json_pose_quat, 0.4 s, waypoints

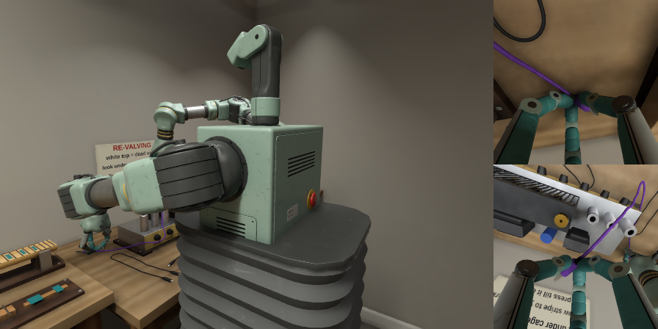R 575 -152 261, 23 -5 -97, 22 98 0, 6, tips 0 -14 145, 7 7 143, -3 8 143. L 678 90 13, 22 10 -97, -41 91 0, 6, tips 0 13 144, 7 -8 143, -3 -9 142. Base. Camera -266 516 482, 54 -82 -17, -83 -55 1
{"right": {"position": [0.575, -0.152, 0.261], "rotation": [0.120, 0.108, 0.987, -0.013], "gripper": 0.006, "thumb": [0.000, -0.014, 0.145], "index": [0.007, 0.007, 0.143], "middle": [-0.003, 0.008, 0.143]}, "left": {"position": [0.678, 0.090, 0.013], "rotation": [0.119, -0.206, 0.971, 0.028], "gripper": 0.006, "thumb": [0.000, 0.013, 0.144], "index": [0.007, -0.008, 0.143], "middle": [-0.003, -0.009, 0.142]}, "base": [0.000, 0.000, 0.000]}

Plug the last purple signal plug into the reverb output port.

{"right": {"position": [0.575, -0.155, 0.267], "gripper": 0.018, "thumb": [0.000, 0.010, 0.130], "index": [-0.017, -0.009, 0.123], "middle": [0.018, -0.011, 0.122]}, "left": {"position": [0.678, 0.089, 0.012], "rotation": [0.120, -0.204, 0.971, 0.028], "gripper": 0.038, "thumb": [0.000, -0.021, 0.120], "index": [-0.026, 0.015, 0.107], "middle": [0.026, 0.015, 0.107]}}
